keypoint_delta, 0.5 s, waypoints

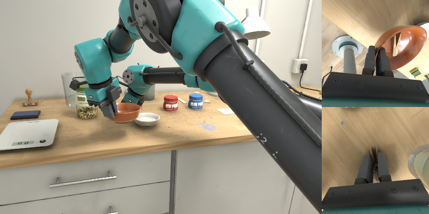R -146 362 992, -49 86 15, 18 -7 98, 14. L -151 276 755, 18 95 25, 52 -31 80, 7. Camera 383, 1 32 95, 100 -2 0

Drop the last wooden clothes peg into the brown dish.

R509484500503500508498503481 L500500500496501494504497505
